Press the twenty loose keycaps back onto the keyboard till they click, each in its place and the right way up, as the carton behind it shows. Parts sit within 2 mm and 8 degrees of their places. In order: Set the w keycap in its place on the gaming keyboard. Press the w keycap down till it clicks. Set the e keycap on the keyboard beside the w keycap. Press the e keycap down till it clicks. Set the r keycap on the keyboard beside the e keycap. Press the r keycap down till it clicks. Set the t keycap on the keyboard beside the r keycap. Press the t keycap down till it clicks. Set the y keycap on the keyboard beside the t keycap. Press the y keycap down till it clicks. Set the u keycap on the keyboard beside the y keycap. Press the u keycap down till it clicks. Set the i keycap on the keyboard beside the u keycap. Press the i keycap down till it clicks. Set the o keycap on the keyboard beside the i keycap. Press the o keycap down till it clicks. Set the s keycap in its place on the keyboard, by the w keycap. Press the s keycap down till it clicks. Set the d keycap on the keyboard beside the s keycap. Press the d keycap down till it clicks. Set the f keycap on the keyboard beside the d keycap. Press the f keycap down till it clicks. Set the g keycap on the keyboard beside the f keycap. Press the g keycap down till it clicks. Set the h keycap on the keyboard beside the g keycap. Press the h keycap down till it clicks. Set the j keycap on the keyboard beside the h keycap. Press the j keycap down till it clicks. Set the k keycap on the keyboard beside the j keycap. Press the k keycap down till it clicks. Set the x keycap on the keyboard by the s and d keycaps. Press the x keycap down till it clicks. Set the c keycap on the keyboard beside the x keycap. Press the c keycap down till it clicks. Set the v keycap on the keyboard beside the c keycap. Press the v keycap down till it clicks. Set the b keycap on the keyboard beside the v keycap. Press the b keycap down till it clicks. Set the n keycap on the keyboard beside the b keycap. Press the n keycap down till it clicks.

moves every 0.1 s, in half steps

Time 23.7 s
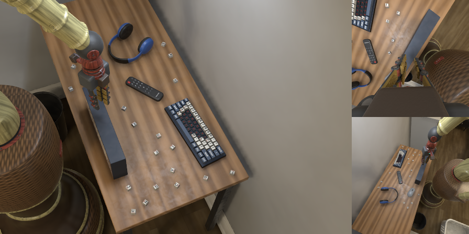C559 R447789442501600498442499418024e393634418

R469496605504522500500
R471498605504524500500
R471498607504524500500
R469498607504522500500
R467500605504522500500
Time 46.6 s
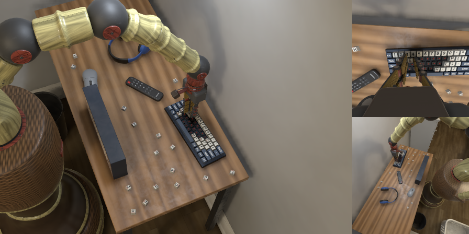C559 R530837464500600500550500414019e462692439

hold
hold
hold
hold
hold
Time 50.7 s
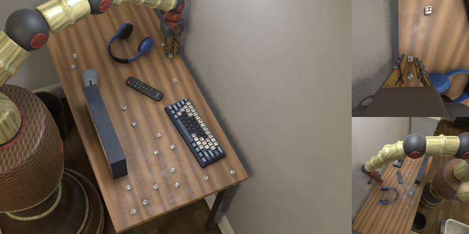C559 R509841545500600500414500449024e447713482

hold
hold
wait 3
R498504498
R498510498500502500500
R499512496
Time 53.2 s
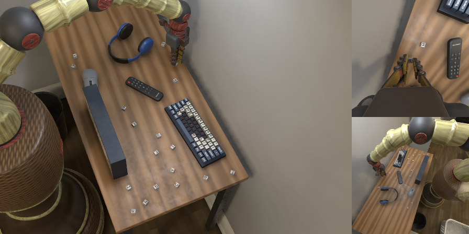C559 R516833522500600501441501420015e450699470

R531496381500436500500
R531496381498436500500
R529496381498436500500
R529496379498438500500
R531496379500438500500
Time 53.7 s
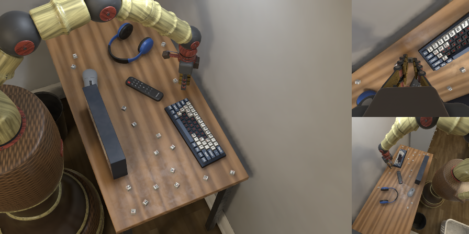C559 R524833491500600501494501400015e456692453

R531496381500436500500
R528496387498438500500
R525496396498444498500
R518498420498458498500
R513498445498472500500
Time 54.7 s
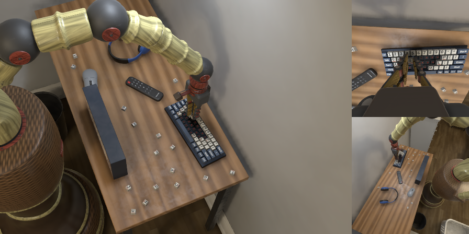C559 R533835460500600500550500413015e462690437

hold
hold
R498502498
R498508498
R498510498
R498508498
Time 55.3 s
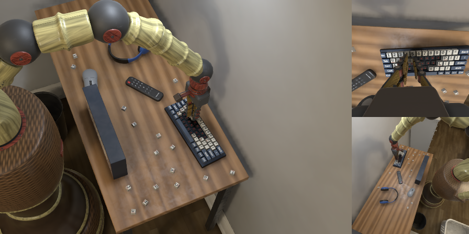C559 R533837460500600500549500413015e462692437

R498506498
R498502498500498500505
hold
R498496500
Re510504501
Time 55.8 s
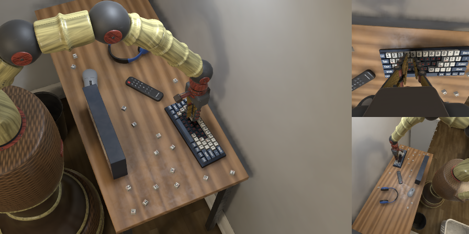C559 R533838460500600500550500414019e463693437

hold
hold
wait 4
R498494498
R498490498500500500480
hold
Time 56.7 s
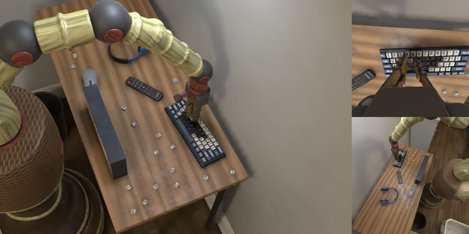C559 R533837460500600500550500414020e463692437

hold
hold
R498496498
hold
hold
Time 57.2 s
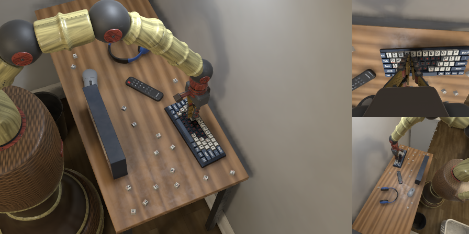C559 R533837460500600500550500414000e463692437

hold
R498498498
R498504498
R496510498
R494516497
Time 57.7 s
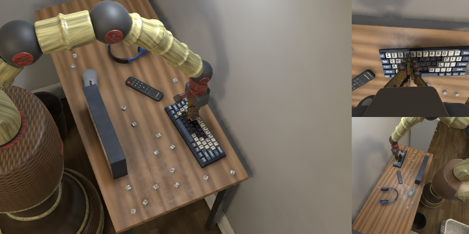C559 R533838460500600500550500414000e463693437

R492518497
R489526495
R487530494
R487532494
hold
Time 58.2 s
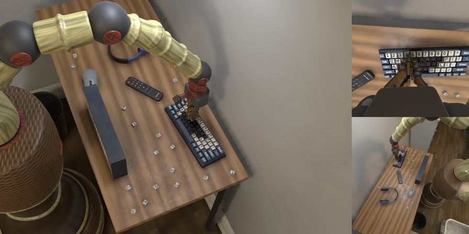C559 R533838460502600501550500414000e464693437

hold
R490518497
R494504497
R496496500
R498488498
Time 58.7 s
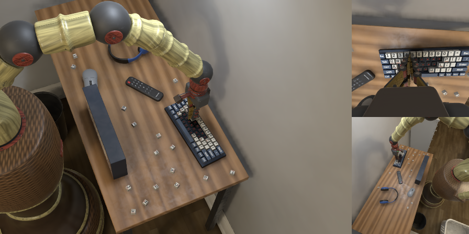C559 R533838460500600500550500414000e464693437

R499482496500502500500
R501478490502504498524
R514482471502512498500
R530488449500522500500
R550494423500532502500
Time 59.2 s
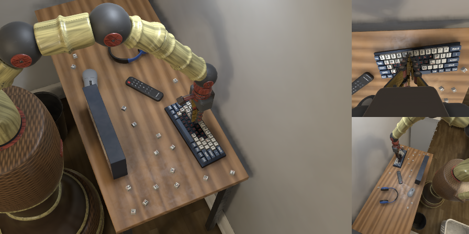C559 R538835453500600500540500408002e464692434

R562498403500540500500
R568498393500546500500
R568496391500548500500
R568496391498546498500
R568496391498546498500
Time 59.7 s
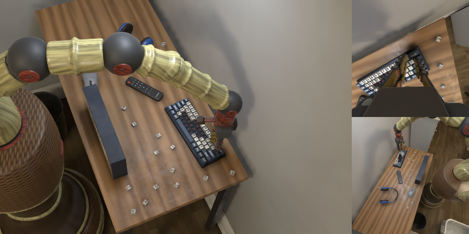C559 R556835425500600500499500400024e472700418

R567496395498546498500
R563500401500542498500
R548512423500532498500
R531522447498522500500
R513524473498512500500
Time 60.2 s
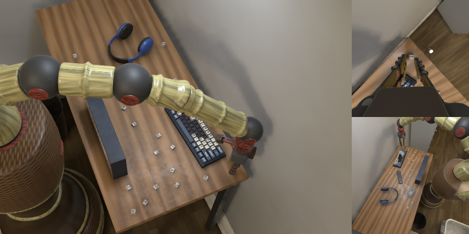C559 R570839405499600501469500405024e478715406

R503518492
R498508502
hold
hold
hold
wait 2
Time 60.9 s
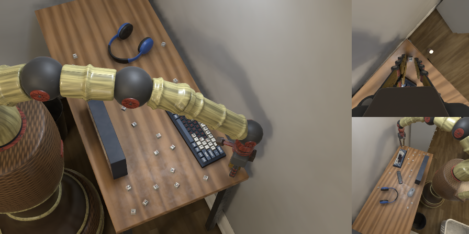C559 R570841404500600500469500405024e479718405

hold
R496494501
hold
R496496501
hold
hold
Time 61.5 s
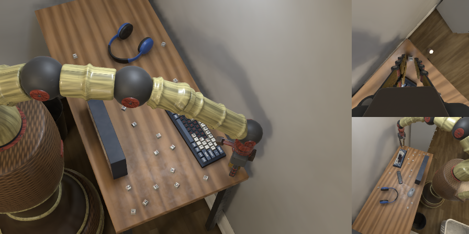C559 R570841405500600500469500405024e479718406

hold
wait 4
R498504500
R498510500
R498512500
R500506500500500498490
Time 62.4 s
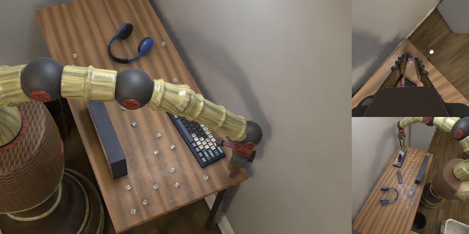C559 R570843405500600500469500405024e479720405

R498502500
hold
hold
hold
hold
hold
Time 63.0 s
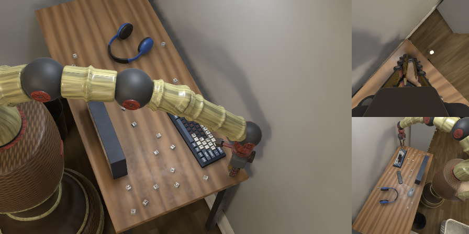C559 R570844405501600500469501405015e479720405

R496488501500498500500
R493476505500494500500
R486454518500476500500
R474442533500456500500
R463450552500432500500
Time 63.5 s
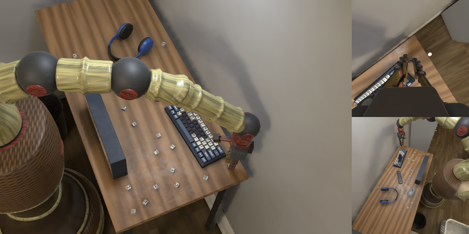C559 R567835410501600500491501400015e477711408

R454472563500416500500
R453490569500408500500
R451494569500408502500
R451496569500406502500
R451496569500406500500
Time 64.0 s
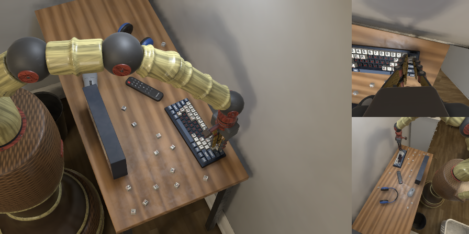C559 R554833428501600500569500427015e472699417

R449496568502406500500
R451496569502406502500
R451496569500406502500
R452498567500406500500
R453496567502408500500
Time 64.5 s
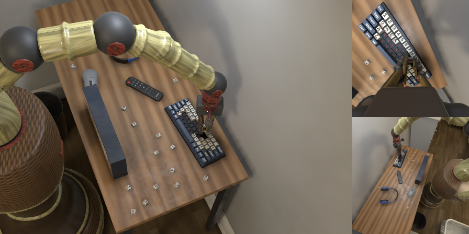C559 R542833446500600500600500505015e466693428

R454496561502414500500
R464496548502432500500
R474498533502452500500
R486502516500474500500
R494506503500490500500
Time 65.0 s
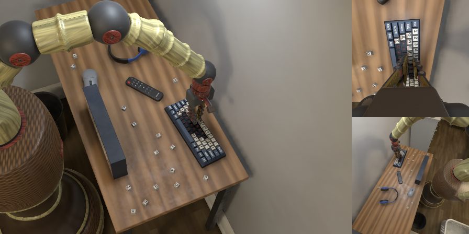C559 R535834456500600500587500549015e463690434

hold
R498498498
hold
hold
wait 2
R500496496
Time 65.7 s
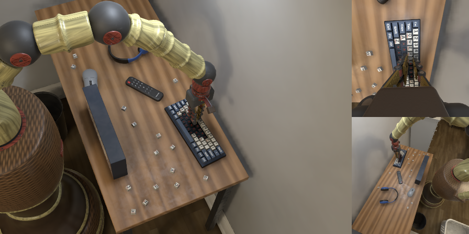C559 R535834456500600500587500549015e463691435

hold
R499496496
hold
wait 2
R498502498
R498508498500498500500
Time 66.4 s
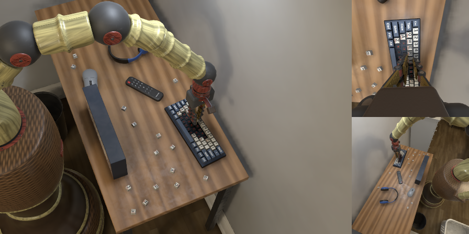C559 R535835456500600500587500549015e463691434

R498512498
R500508500
R498504500
R498500498500500500505
hold
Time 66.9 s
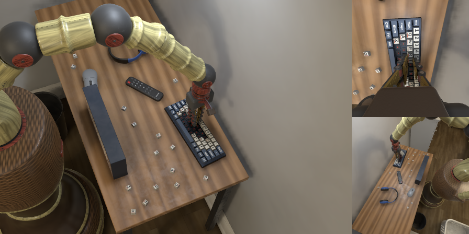C559 R535838456500600500587500550015e464693435

hold
hold
hold
hold
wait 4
R498494500
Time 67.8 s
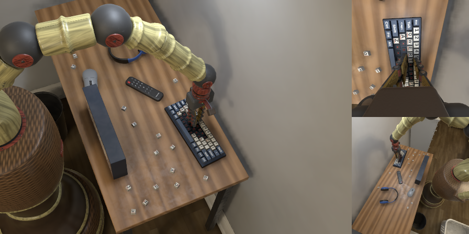C559 R535838456500600500587500550020e464693435

R498490500502500498480
hold
hold
hold
hold
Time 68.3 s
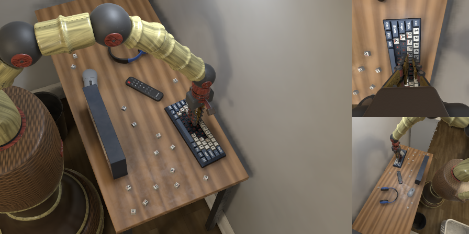C559 R535837456500600501587499550009e464692434

hold
hold
hold
hold
R498504498
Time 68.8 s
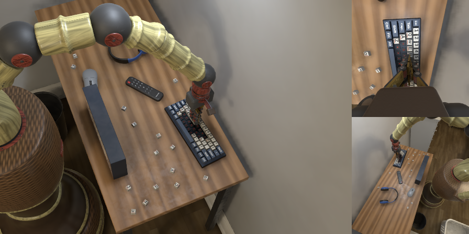C559 R535837456500600501587499550000e464692434

R497512496
R495516495
R493518495
R491524495
R489532495
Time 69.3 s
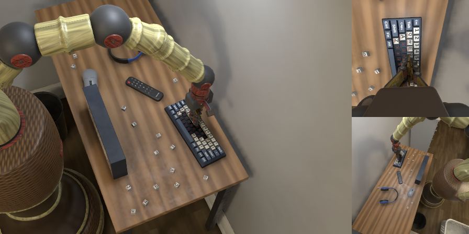C559 R535838456501600501587498550000e464694434

hold
R487532494
hold
hold
R492518497
R496504498
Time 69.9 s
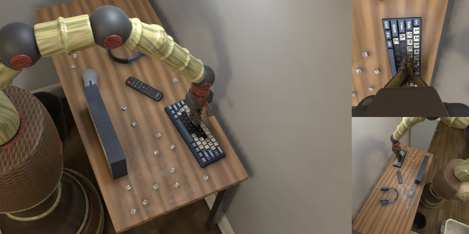C559 R535838456501600501587499550000e465694434

R498496498
R498488498
R494478499
R487470504500500500524
R468474516
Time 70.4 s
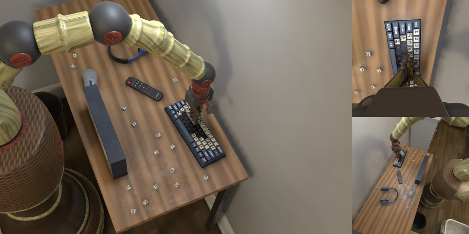C559 R534835457500600501587499550000e463691435

R444484531
R417492550500502500500
R400496562
R389496569500502500500
R387496569500502500500
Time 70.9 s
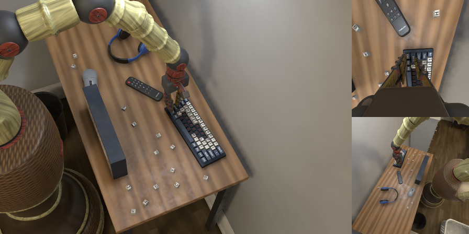C559 R510834472501600500587499549024e453682443

R385496568500504500500
R387498569
R387496569502502502500
R387496569502502502500
R387496569502502502500
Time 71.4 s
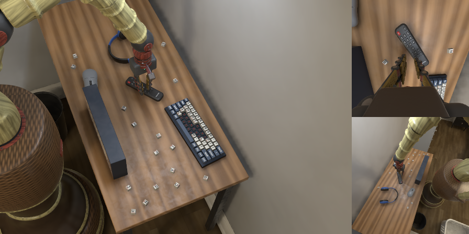C559 R480833490501600500589499546024e438675456

R387498569502502502500
R387498569502504502500
R387498571
R387496571500502502500
R387496569500502502500
